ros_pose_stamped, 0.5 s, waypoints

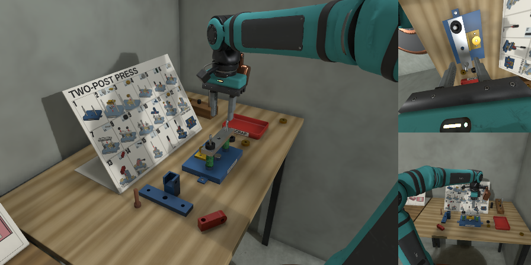R 353 -335 168, 0 1 -100, 96 -28 0, 42. Camera 245 383 530, 20 -84 -51, -97 -24 1
pose: {position: {x: 0.3528, y: -0.3346, z: 0.1676}, orientation: {x: -0.801, y: -0.599, z: -0.003, w: 0.001}}
gripper: {position: 0.0421}

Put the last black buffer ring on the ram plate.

pose: {position: {x: 0.3347, y: -0.4429, z: 0.0988}, orientation: {x: -0.813, y: -0.582, z: -0.001, w: 0.000}}
gripper: {position: 0.0472}
